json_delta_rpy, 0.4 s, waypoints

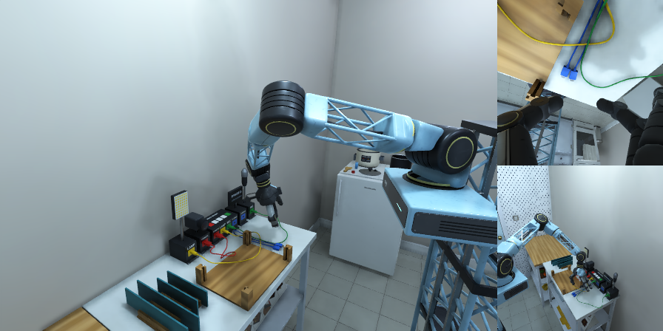R 574 -175 128, -30 -12 -95, 20 -98 6, 56, tips 0 -41 164, 30 124 157, 0 39 166, -30 125 157. Camera 382 921 710, 27 -92 -28, -96 -29 1

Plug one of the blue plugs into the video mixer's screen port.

{"arm": {"position": {"x": -18.8, "y": -20.9, "z": -51.3}, "rotation": {"roll": -2.3, "pitch": 1.0, "yaw": -6.4}, "grip": 0.36, "thumb": {"thumb_x": 0.0, "thumb_y": -0.1, "thumb_z": -0.1}, "index": {"index_x": 0.0, "index_y": 0.2, "index_z": -0.1}, "middle": {"middle_x": 0.0, "middle_y": -0.1, "middle_z": 0.1}, "ring": {"ring_x": 0.0, "ring_y": -0.6, "ring_z": 0.5}}}
